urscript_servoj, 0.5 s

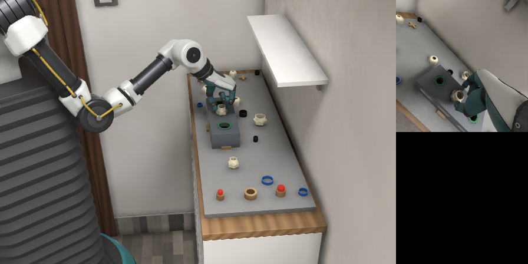R joints 19 12 97 -1 -81 19, 527 -331 94, -1 0 -100, 94 -33 0, 15, tips 15 26 124, 16 69 125, 6 43 72, -10 40 63, -21 39 57. Torso joints 440. Base. Camera -231 -1314 796, 47 70 -54, 82 -58 -3
servoj([0.3259, 0.2046, 1.6929, -0.0108, -1.4107, 0.3330])
rq_move(214)
set_thumb([0.015, 0.026, 0.124])
set_index([0.016, 0.069, 0.125])
set_middle([0.006, 0.043, 0.072])
set_ring([-0.010, 0.040, 0.063])
set_little([-0.021, 0.039, 0.057])
set_torso([0.440])
set_base([0.000, 0.000, 0.0000])

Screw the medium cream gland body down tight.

servoj([0.3648, 0.4510, 1.6454, 0.7249, -1.4061, -0.4069])
rq_move(234)
set_thumb([0.015, 0.032, 0.124])
set_index([0.016, 0.062, 0.124])
set_middle([0.006, 0.043, 0.074])
set_ring([-0.010, 0.041, 0.065])
set_little([-0.021, 0.039, 0.059])
